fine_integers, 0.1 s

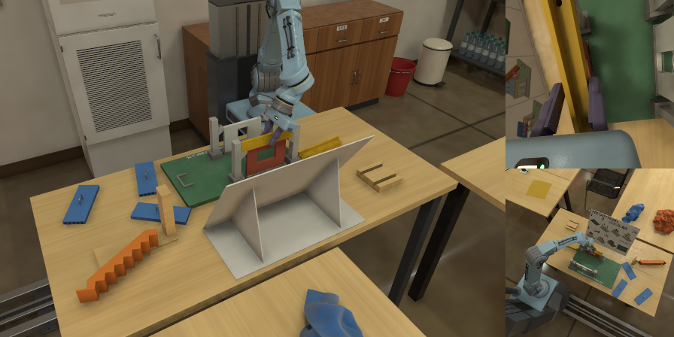R 514 -290 144, -1 -50 -86, -100 0 1, 33. Base. Camera 1393 -872 809, -68 42 -60, 51 86 2
51370,-29008,14406,19233,-19203,5105,3267,0,0,0

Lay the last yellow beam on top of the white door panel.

51107,-28469,15306,19233,-19203,5110,3266,4,-15,0
